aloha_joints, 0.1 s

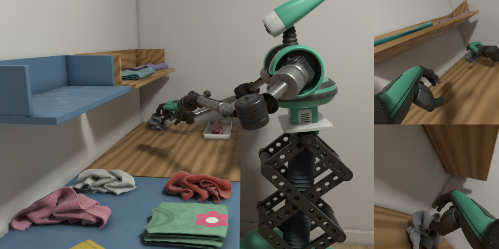R joints 51 38 -63 67 -44 -65 112, 703 -387 89, 67 -49 -56, 44 -34 83, 30, tips 15 24 124, 24 69 126, 6 69 125, -10 40 66, -21 39 60. L joints 61 54 -68 114 39 -28 47, 547 49 167, 28 -43 -86, -78 41 -46, 35, tips 15 -22 124, 23 -72 126, 6 -72 125, -9 -40 66, -22 -39 60. Torso joints 238. Base. Camera 243 1557 511, 15 -96 -23, -99 -15 0
[1.065, 0.949, -1.182, 1.987, 0.674, -0.495, 0.812, 0.37, 0.015, -0.022, 0.124, 0.023, -0.072, 0.126, 0.006, -0.072, 0.125, -0.009, -0.040, 0.066, -0.022, -0.039, 0.060, 0.894, 0.658, -1.108, 1.167, -0.760, -1.128, 1.959, 0.31, 0.015, 0.024, 0.124, 0.024, 0.069, 0.126, 0.006, 0.069, 0.125, -0.010, 0.040, 0.066, -0.021, 0.039, 0.060, 0.238, 0.000, 0.000, 0.000]

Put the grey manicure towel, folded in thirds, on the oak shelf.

[1.065, 0.949, -1.182, 1.987, 0.674, -0.495, 0.813, 0.37, 0.015, -0.021, 0.124, 0.023, -0.072, 0.126, 0.006, -0.072, 0.125, -0.010, -0.040, 0.066, -0.021, -0.039, 0.060, 0.895, 0.659, -1.108, 1.167, -0.759, -1.126, 1.959, 0.29, 0.015, 0.026, 0.124, 0.024, 0.066, 0.126, 0.006, 0.067, 0.125, -0.010, 0.040, 0.066, -0.022, 0.039, 0.060, 0.238, 0.000, 0.000, 0.000]
